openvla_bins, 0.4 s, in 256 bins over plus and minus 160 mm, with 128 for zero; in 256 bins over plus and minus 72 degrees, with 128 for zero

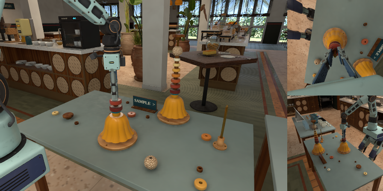R -125 -3 795, 0 93 38, -7 -37 92, 21. Base. Camera 524, 0 -93 -38

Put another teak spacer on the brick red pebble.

128 128 128 128 128 128 66 128 128 128
